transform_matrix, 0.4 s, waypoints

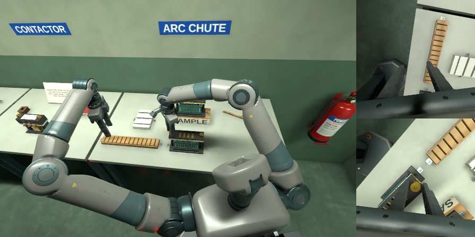R 520 177 149, 0 0 -100, 95 31 0, 35. L 498 483 278, 0 0 -100, 100 0 0, 60. Base. Camera -109 203 923, 68 -8 -73, -18 -98 -6
right matrix: -0.314 0.949 -0.004 0.520 0.949 0.314 0.005 0.177 0.006 -0.002 -1.000 0.149; gripper: 0.035
left matrix: 0.003 1.000 -0.001 0.498 1.000 -0.003 0.002 0.483 0.002 -0.001 -1.000 0.278; gripper: 0.060
base: 0.000 0.000 0.000

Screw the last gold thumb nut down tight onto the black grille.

right matrix: -0.872 0.489 0.004 0.520 0.489 0.872 0.002 0.176 -0.002 0.003 -1.000 0.150
